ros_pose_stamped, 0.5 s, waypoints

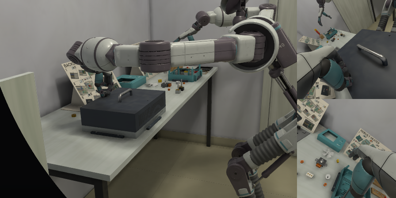R 581 -464 1014, 0 0 -100, 100 0 0, 119, tips 21 -28 143, 30 144 145, 6 145 145. L 763 354 917, -1 -4 -100, 27 96 -4, 10, tips 26 -38 153, 23 -82 155, 9 -56 79. Base. Camera -32 1628 1325, 38 -88 -29, -92 -39 -4
right_pose: {position: {x: 0.5812, y: -0.4636, z: 1.0140}, orientation: {x: 0.708, y: 0.707, z: -0.001, w: 0.001}}
right_gripper: {position: 0.1190}
right_thumb: {thumb_x: 0.0214, thumb_y: -0.0283, thumb_z: 0.1431}
right_index: {index_x: 0.0305, index_y: 0.1439, index_z: 0.1448}
right_middle: {middle_x: 0.0062, middle_y: 0.1448, middle_z: 0.1451}
left_pose: {position: {x: 0.7626, y: 0.3544, z: 0.9175}, orientation: {x: -0.135, y: -0.991, z: 0.020, w: 0.001}}
left_gripper: {position: 0.0099}
left_thumb: {thumb_x: 0.0263, thumb_y: -0.0385, thumb_z: 0.1527}
left_index: {index_x: 0.0231, index_y: -0.0820, index_z: 0.1545}
left_middle: {middle_x: 0.0090, middle_y: -0.0555, middle_z: 0.0790}
base: {forward: 0.0000, left: 0.0000, turn_left: 0.000}

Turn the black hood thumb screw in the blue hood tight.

right_pose: {position: {x: 0.5814, y: -0.4636, z: 1.0139}, orientation: {x: 0.708, y: 0.707, z: -0.001, w: 0.001}}
right_thumb: {thumb_x: 0.0218, thumb_y: -0.0284, thumb_z: 0.1432}
right_middle: {middle_x: 0.0062, middle_y: 0.1442, middle_z: 0.1458}
left_pose: {position: {x: 0.7636, y: 0.3544, z: 0.9199}, orientation: {x: -0.135, y: -0.991, z: 0.020, w: 0.001}}
left_gripper: {position: 0.0161}
left_thumb: {thumb_x: 0.0232, thumb_y: -0.0323, thumb_z: 0.1528}
left_index: {index_x: 0.0226, index_y: -0.0843, index_z: 0.1545}
left_middle: {middle_x: 0.0090, middle_y: -0.0545, middle_z: 0.0850}
base: {forward: -0.0002, left: 0.0000, turn_left: 0.000}
